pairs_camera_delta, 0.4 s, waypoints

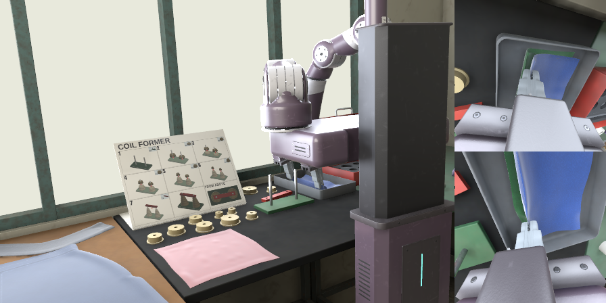R 346 123 1512, 24 93 27, 84 -34 41, 2. L 265 98 1668, 28 88 37, 82 -43 39, 2. Base. Camera 460, -7 -98 -18

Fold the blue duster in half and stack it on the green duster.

R: position x=-5 y=+7 z=-1 rotation rx=-0.1 ry=+0.0 rz=+0.0 grip=-2 | L: position x=-3 y=+8 z=-1 rotation rx=-0.7 ry=+0.0 rz=+0.4 grip=-2 | base forward=+0 left=+0 turn_left=+0.0
